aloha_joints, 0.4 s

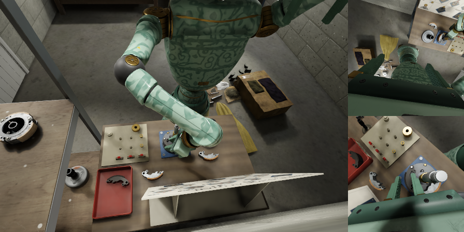R joints 104 24 -108 79 -136 135 124, 512 -227 925, -27 -44 -85, -86 52 0, 28. L joints 161 28 -103 86 -93 140 -173, 374 139 1322, 3 -1 -100, 0 -100 1, 110. Torso joints 281. Base. Camera 781 -286 1527, -55 12 -83, 14 99 6
[2.804, 0.487, -1.795, 1.499, -1.615, 2.450, -3.016, 1.00, 1.821, 0.414, -1.884, 1.374, -2.370, 2.357, 2.166, 0.25, 0.281, 0.000, 0.000, 0.000]

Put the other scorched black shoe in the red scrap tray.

[2.804, 0.487, -1.795, 1.498, -1.615, 2.450, -3.016, 1.00, 1.802, 0.422, -1.870, 1.385, -2.375, 2.344, 2.192, 0.25, 0.281, 0.000, 0.000, 0.000]
